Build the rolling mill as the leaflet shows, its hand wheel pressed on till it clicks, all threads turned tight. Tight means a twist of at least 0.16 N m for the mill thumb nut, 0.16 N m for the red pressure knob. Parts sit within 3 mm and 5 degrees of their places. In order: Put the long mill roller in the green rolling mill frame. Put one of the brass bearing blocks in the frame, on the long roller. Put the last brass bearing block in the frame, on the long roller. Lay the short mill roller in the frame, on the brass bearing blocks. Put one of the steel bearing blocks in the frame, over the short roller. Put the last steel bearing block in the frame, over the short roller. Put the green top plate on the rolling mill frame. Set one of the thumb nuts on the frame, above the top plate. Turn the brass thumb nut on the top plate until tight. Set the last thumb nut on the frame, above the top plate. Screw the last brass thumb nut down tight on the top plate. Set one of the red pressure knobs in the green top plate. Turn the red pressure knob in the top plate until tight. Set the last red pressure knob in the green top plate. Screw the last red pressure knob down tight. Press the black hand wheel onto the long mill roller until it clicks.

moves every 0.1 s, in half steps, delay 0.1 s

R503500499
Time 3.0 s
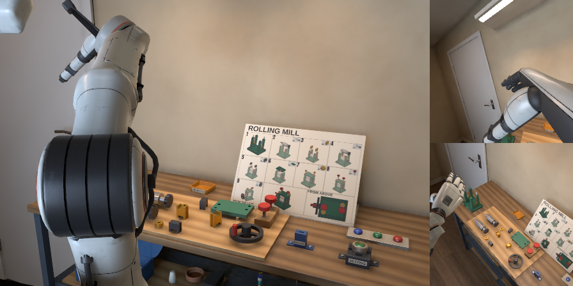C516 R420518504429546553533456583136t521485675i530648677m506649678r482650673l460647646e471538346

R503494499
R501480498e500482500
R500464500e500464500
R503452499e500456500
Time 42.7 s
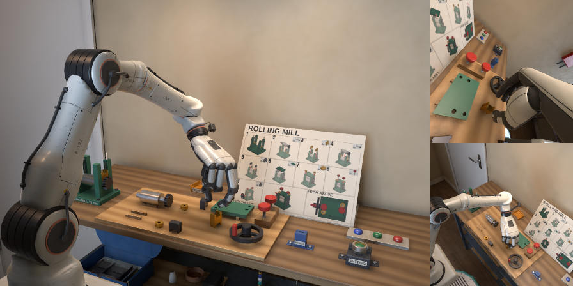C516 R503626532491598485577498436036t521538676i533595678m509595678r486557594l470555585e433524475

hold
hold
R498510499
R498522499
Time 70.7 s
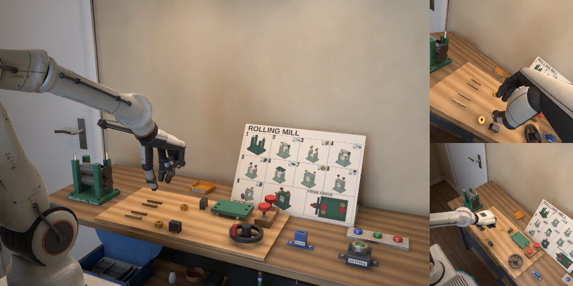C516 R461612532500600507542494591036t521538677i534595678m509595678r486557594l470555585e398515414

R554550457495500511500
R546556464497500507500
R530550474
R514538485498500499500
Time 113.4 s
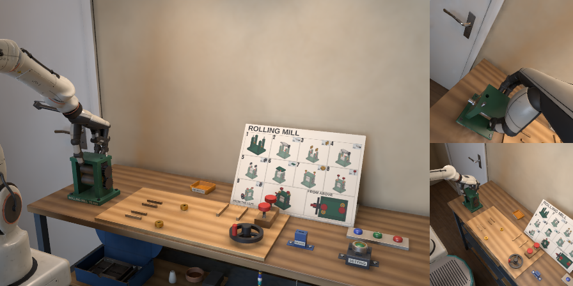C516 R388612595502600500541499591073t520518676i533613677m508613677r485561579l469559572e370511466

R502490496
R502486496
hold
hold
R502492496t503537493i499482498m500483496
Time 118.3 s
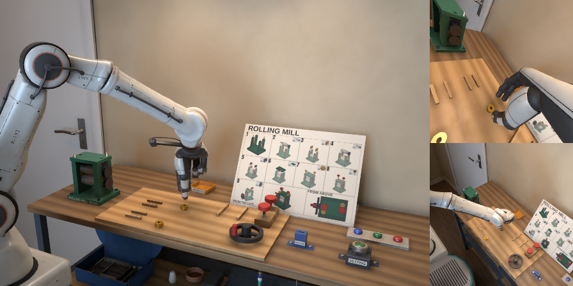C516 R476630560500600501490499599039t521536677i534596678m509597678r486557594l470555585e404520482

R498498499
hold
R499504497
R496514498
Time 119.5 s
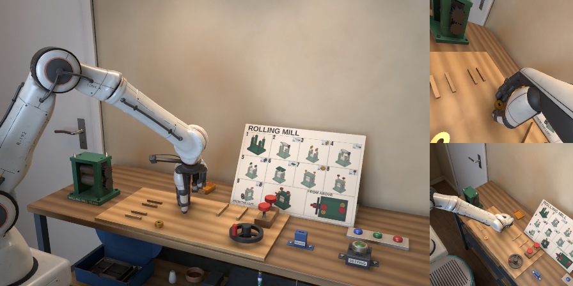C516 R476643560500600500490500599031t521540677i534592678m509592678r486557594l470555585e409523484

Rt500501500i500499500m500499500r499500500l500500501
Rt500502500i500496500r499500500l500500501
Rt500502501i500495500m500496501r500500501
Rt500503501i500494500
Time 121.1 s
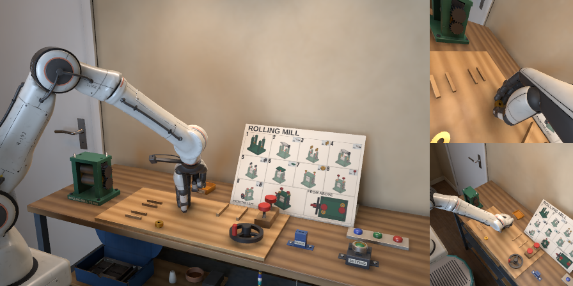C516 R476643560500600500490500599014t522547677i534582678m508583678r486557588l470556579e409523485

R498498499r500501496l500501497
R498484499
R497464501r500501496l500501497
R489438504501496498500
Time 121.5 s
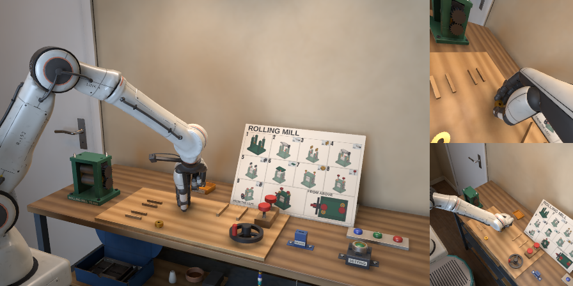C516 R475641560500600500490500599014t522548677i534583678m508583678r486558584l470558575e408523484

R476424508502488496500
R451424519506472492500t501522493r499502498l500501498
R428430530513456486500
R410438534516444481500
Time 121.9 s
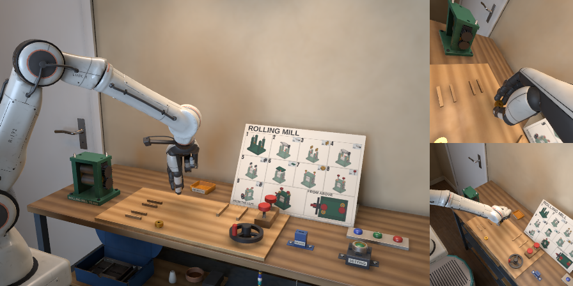C516 R468626564505600504475497597014t522548677i534583678m508583678r486559580l469559573e401519481

R403446535517438479500r500502499
R401450539517436479500
R400452543512436484500
R401450545501434489500
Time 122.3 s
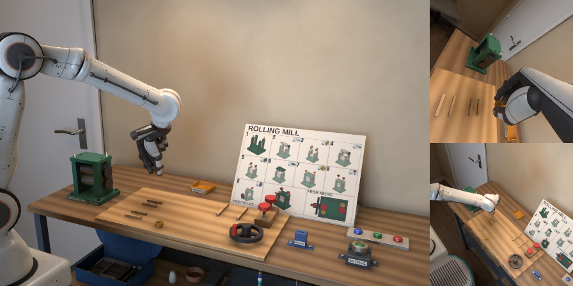C516 R448614573517596521434495575014t522548677i534583678m508583678r486561579l469559572e390515478

R399446549489432495500
R405448550479434501500
R407450551472436507500
R411454551470440508500
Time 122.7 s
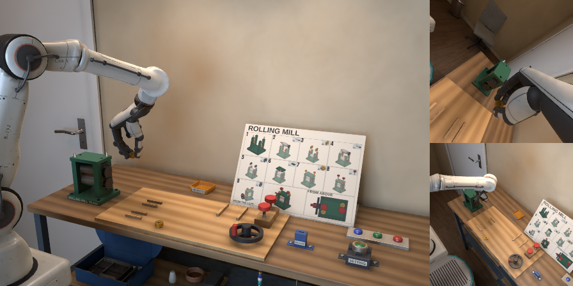C516 R427603583510598519406503534014t522548677i534583678m508583678r486561579l469559572e389516484

R417458549470446508500
R421468544477456507500
R432484536485468504500t500522493
R447504523492480503500
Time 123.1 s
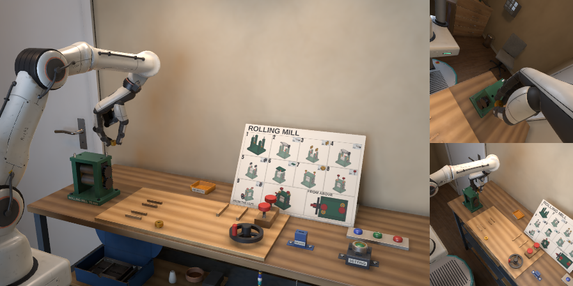C516 R409595593503600503400503497014t522548677i534583678m508583678r486561579l469559572e392525504

R467524513496490503500
R487528505
R497520501
R499512497
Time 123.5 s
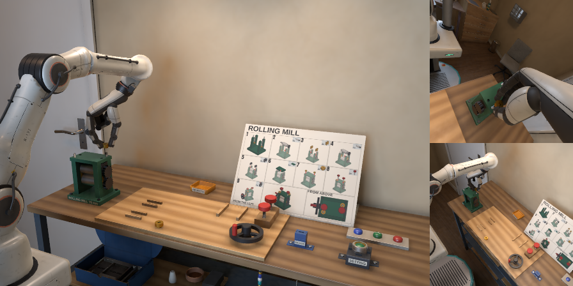C516 R403600596502600500401502490014t522548677i534583678m508583678r486561579l469559572e391528510

R500508496
hold
R501500498
hold
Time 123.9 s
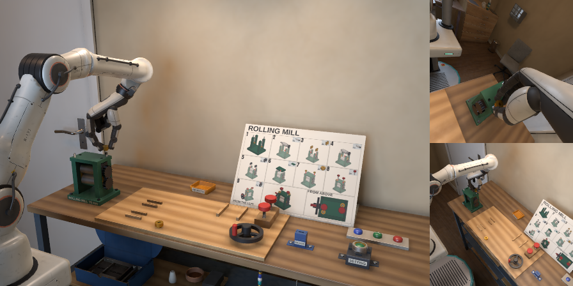C516 R403601596502600501401502490014t522548677i534583678m508583678r486561579l469559572e391528510

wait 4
R502498496
hold
hold
hold
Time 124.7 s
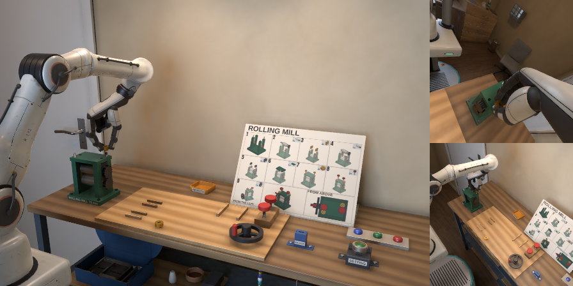C516 R403601596502600501401502490014t522548677i534583678m508583678r486561579l469559572e392528510

R502508496
R503518495499498502500
R502520496
R501516498
R499508497
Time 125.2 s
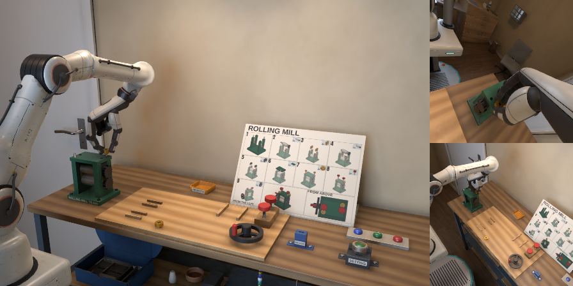C516 R403605595501600500401501489014t522548677i534583678m508583678r486561579l469559572e392529511

R501502498
Rt499522493
hold
hold
R501502498500520500500
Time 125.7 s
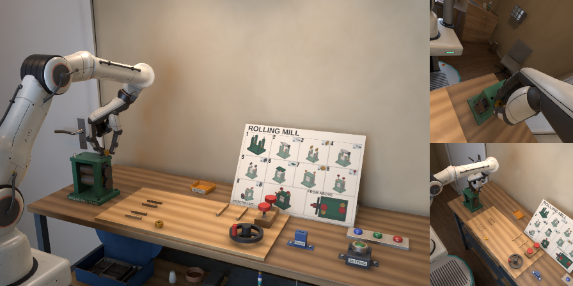C516 R403606595501600500401501489014t522547677i534582678m508583677r486561579l469559572e392529511

R501500498500542500500
R502500496502560501500
R502500496503570499500
R501500498503562499500
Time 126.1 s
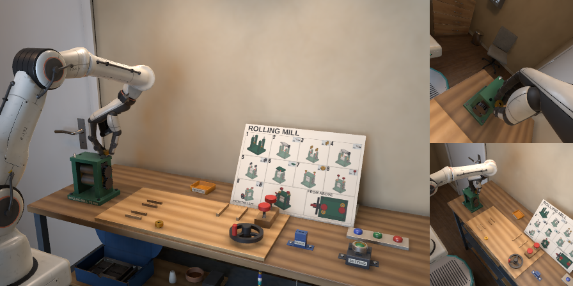C516 R403606595500600499403500523014t521548677i534582678m508583678r486561579l469559572e391525505

R501500498503546499500t500516495i498491497m500493497
R501500498503524499500t500506498i499497499m500498499
Rt500499500i500501500m500501500
Rt500499500i500502500m500501500
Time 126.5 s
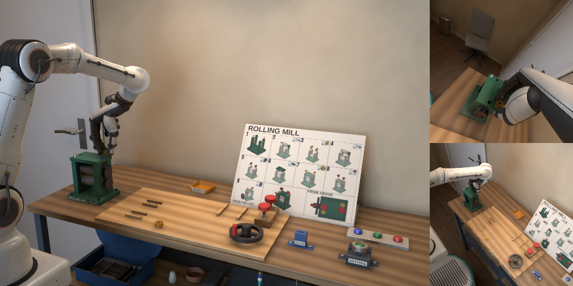C516 R403606595500600499413500550016t521546677i534583678m508584678r486561579l469559572e387519495

Rt500499500i500502500m500502500
Rt500498500i500502500m500502500
Rt500495500i500507500m500506500r500499502l500499502
Rt500494499i499509499m500507500l501496504
Rt500496499r500497508l500499506
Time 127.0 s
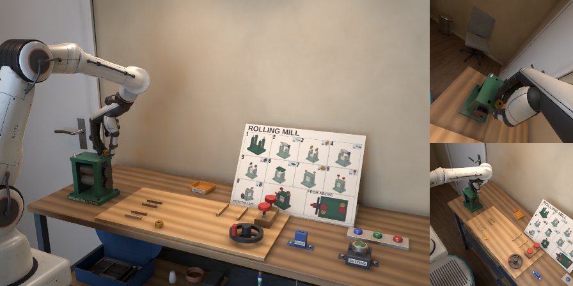C516 R403606595500600500413500549025t521542677i534589678m508589678r486561580l469559573e387519495

Rt501499500i499503500r500498505l502497506
R497498496i500499500m501500500r500498509l501499507
R478500490502498501500r500499507l501499506
R459502485502494501500r500499506
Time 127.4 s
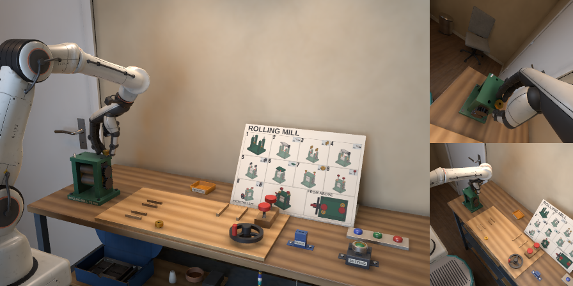C516 R403606595500600500413500549032t521540677i533593678m509593678r486558589l470555581e387519495

R452500494501494498500l500500502
R459498511500494500500l500500501
R474498527500492500500t499504499l500500501
R493500539502492501500t497505498
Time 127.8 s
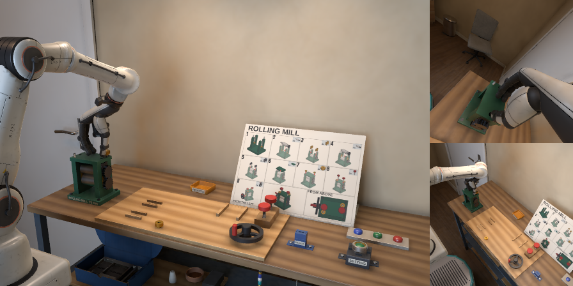C516 R393606595500600500411500545035t525536678i534593678m509592678r486557593l470555584e384518493

R514498540502492501500t493506498
R535500533502492501500t487502499
R546504511500492500500t487495501
R546504487500492500500t492491502
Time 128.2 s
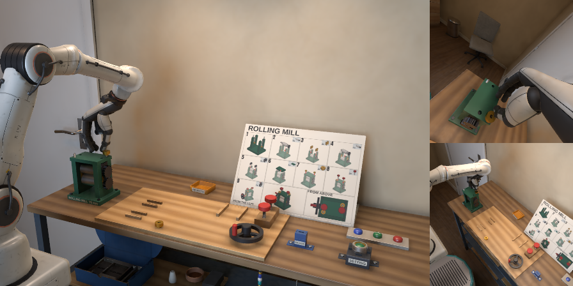C516 R396606603500600500409500541021t521550674i534593678m509592678r486557593l469556584e387522500

R532500466502492501500t497489503
R513498455502494501500t500492502
R488498456500494500500t504497501
R472500466498494499500t506501500
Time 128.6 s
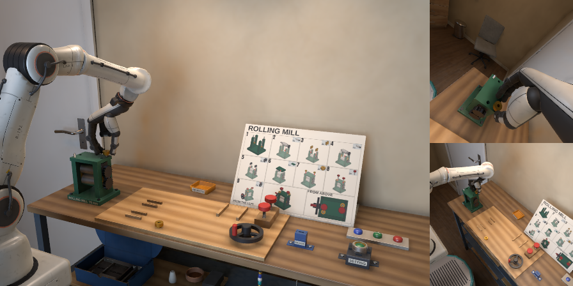C516 R401606596500600501407499536033t515538677i534592678m509592678r486557593l469556584e388521499

R462500486498492499500t506503500
R460498505498492499500t504505499
R468498525500494500500t502506499
R484498537500494500500t499507498
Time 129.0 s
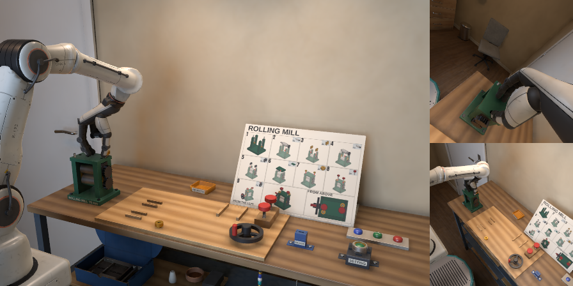C516 R394607594501600501405500531035t525536677i534592678m509592678r486557593l469556584e385519496

R507498541500492500500t495506499
R527500537502492501500t489502499
R542502518502492501500t488496501
R549504495500492500500t491490502
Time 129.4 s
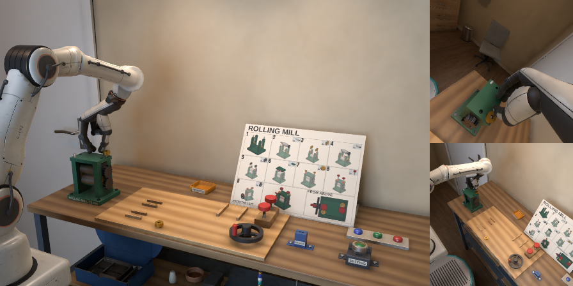C516 R395606601500600501404500527020t524551674i534592678m509592678r486557593l469556584e387523503

R538504472500492500500t495487503
R520502459500492500500t500487503
R496498454500494500500t503492502
R477498460500494500500t505496501
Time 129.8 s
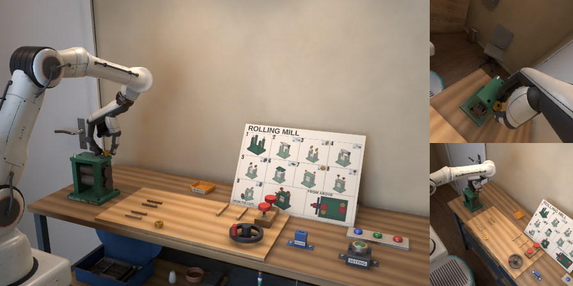C516 R401607596500600501402500521033t516538677i534592678m509592678r486557593l469556584e390524503

R466498479498494499500t504501500
R462498501498494499500t504504499
R465498521500492500500t503506499
R479498534500492500500t500509498
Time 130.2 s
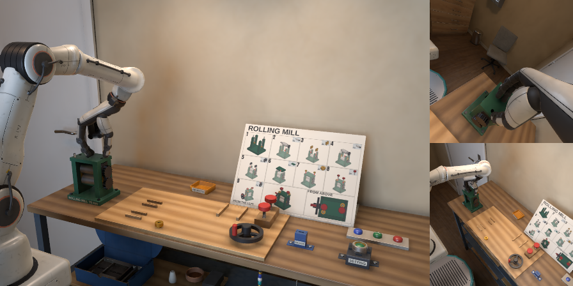C516 R394607592501600501401500516039t525532678i534592678m509592678r486557593l470556584e387521499

R500500542500492500500t494510498
R519500540502492501500t489508499
R535500528502490501500t483501500
R548504506500490500500t484492502
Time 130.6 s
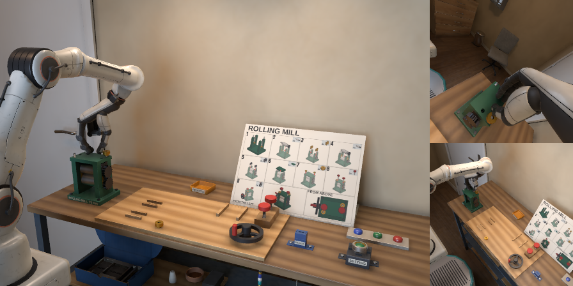C516 R394606600500600500401500512019t528553674i534592678m509592678r486557593l470556584e388525506

R545504480500492500500t490487503
R530502461502492501500t496485503
R505500453500494500500t502489502
R483498456500494500500t505493501
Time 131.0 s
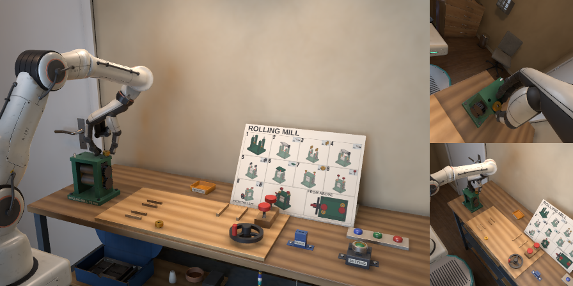C516 R401607595500600501400500506032t512539676i534592678m509592678r486557593l470556584e391526507

R467498475500492500500t506498501
R459498493498494499500t506502500
R464498516498494499500t504506500
R474498532500492500500t501510499
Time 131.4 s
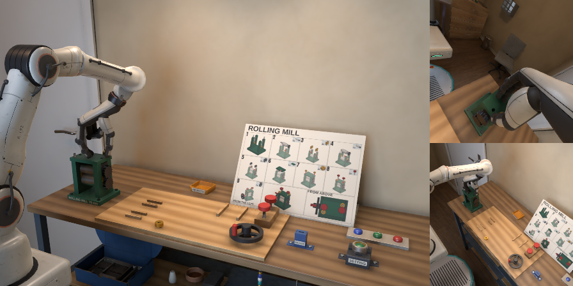C516 R395607591501600501400501501042t523529678i534592678m509592678r486557593l470556584e388523502

R492498540500492500500t496513498
R508500544501492503500t490514498
R526500534502490501500t487513498
R537500520504488502500t479508499
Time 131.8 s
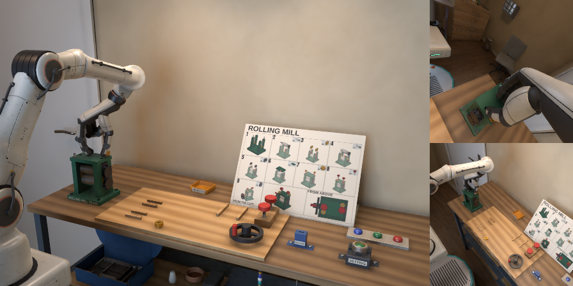C516 R395607596500600499400500498031t544541676i534592678m509592678r486557593l470556584e389526508

R537500502504488500500t474501500
R532500484503488499500t471492502
R515500474t470485503
R496500471t469482502
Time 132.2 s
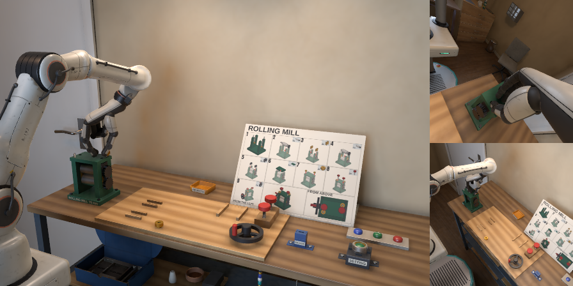C516 R400607593500600500400500493018t534554673i534592678m509592678r486557593l470556584e391527509

R474500481t470487499
R462498495t477493498
R461498517
R466500539t484506497
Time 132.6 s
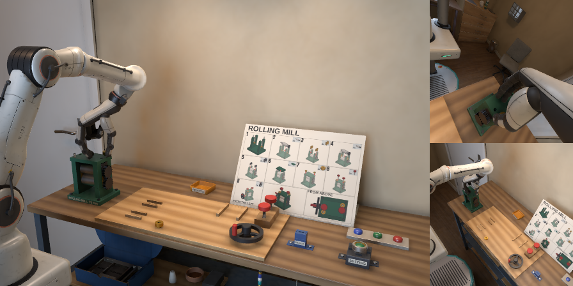C516 R396606589501600500400501493043t516529677i534592678m509592678r486557593l470556584e388524504

R481502553t484513497
R498502555t479520496
R514502545t476527495
R527502517t495525495
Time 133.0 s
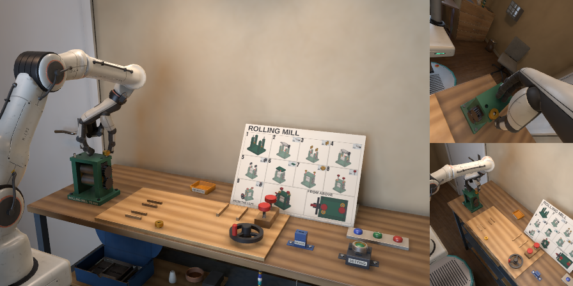C516 R395606598500600500400500493037t503534676i534592678m509592678r486557593l470556584e389527509

R537498487t514504501
R530498466t518496503
R511498454t516493503
R489498453t512497501
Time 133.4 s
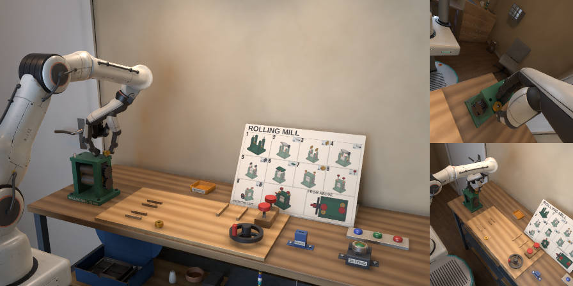C516 R401607595500600501400500491031t512540676i534592678m509592678r486557593l470556584e391528510

R468498465t510502500
R458498486t506503500
R470498497t501501500
Rt498501500
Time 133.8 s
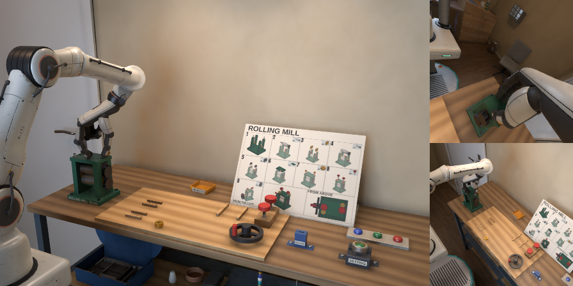C516 R395607589500600501400500491031t524540677i534592678m509592678r486557593l470556584e388524504

Rt497500500
hold
R497500501
R486500515
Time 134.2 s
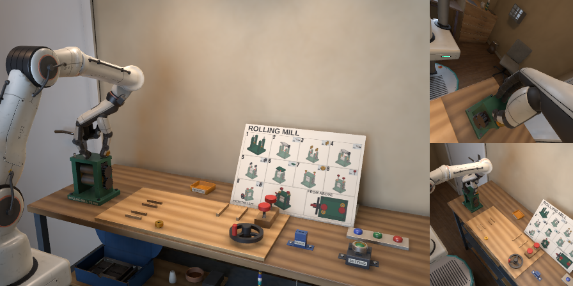C516 R394607589500600500400500491031t522540677i534592678m509592678r486557593l470556584e387524504

R477498533
R491498547t495500500
R515500547t491497500
R538502532t492494501
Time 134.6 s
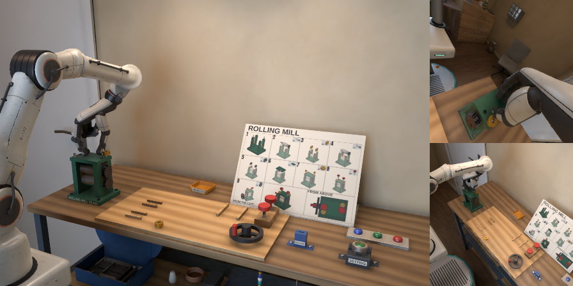C516 R392606597500600500400500492024t525547675i534592678m509592678r486557593l470556584e388526509

R551502509t495491501
R547500480t498491501
R533498465t501497500
R517496473t503501500
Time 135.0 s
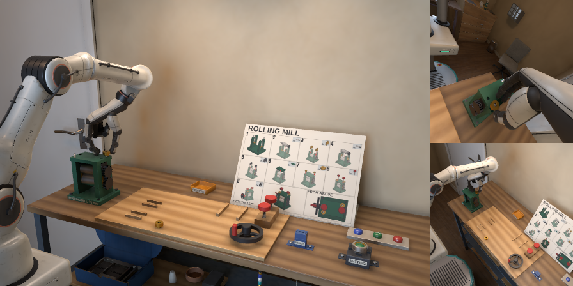C516 R401607597500600500400500491033t518538676i534592678m509592678r486557593l470556584e392530512

hold
R501500498t502502500
Rt501501500
R498498495
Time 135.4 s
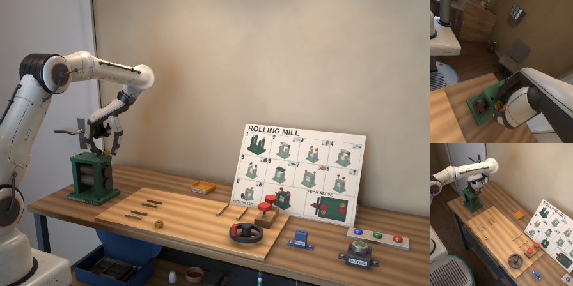C516 R402607595500600500400500491032t520540676i534592678m509592678r486557593l470556584e392529510

R490498480
R479498465
R466498470
R457498488t501503500
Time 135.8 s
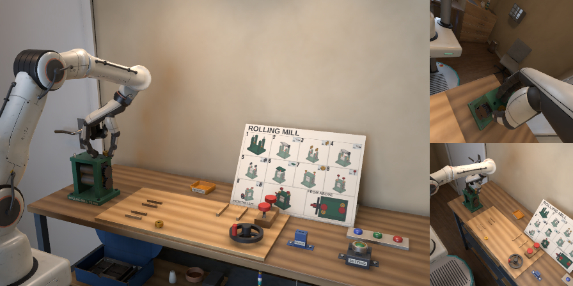C516 R399607591500600501400500491034t521538677i534592678m509592678r486557593l470556584e390526507

R461498512
R472498531t498505499
R491498542t494506499
R510498545t488502499
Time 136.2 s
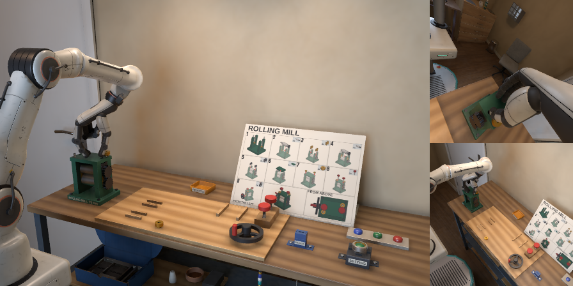C516 R392607593500600500400500492027t531544676i534592678m509592678r486557593l470556584e387525506

R534502532t487495501
R546504511t491491501
R545502486t496489502
R532500466t500490502
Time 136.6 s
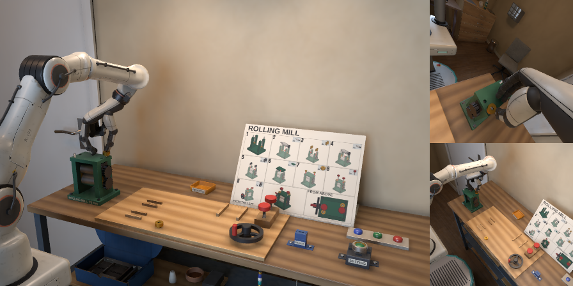C516 R398607599500600500400500491026t515545675i534592678m509592678r486557593l470556584e391530513

R511498454t503493502
R489498455t505497501
R470498470t505500500
R460498490t504503500
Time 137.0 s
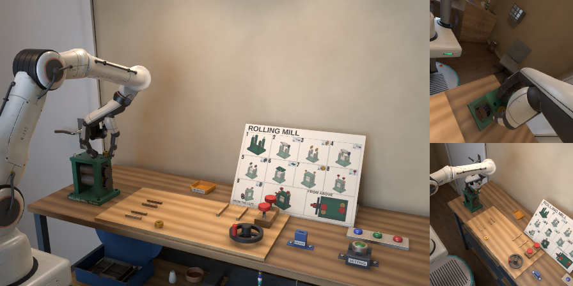C516 R399607590500600501400500491037t518535677i534592678m509592678r486557593l470556584e390526506

R461498512t503505499
R467498531t500508499
R485498544t496511498
R507498546t490512498
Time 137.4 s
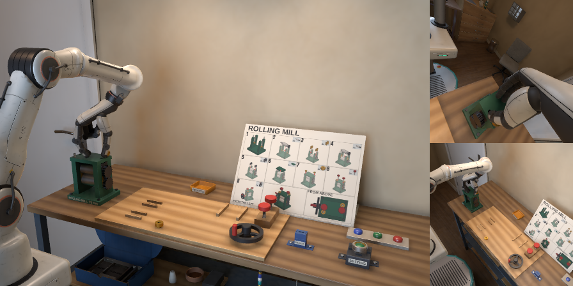C516 R393607593501600500400501492040t534532678i534592678m509592678r486557593l470556584e387525506

R527500537504496502500t483512498
R538498523t477508499
R538498505t468502499
R531498486t465495501
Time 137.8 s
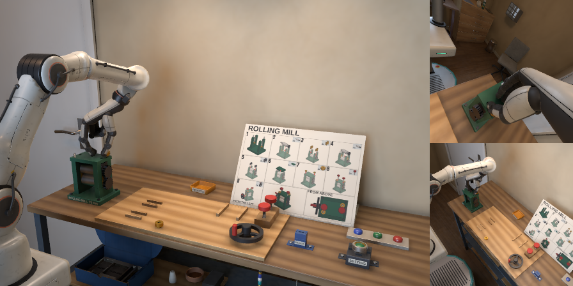C516 R398607596499600499400499494018t545553673i534592678m509592678r486557593l470556584e391529511

R517496470t464488501
R495496469t470489500
R467498475t480496498
R453498491
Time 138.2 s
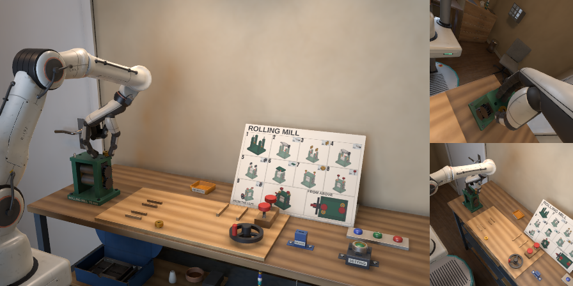C516 R400607590500600501400500492035t511536676i534592678m509592678r486557593l470556584e390525506

R451498514t494508498
R458500537t498517498
R475500552t498527497
R493500552t497535496
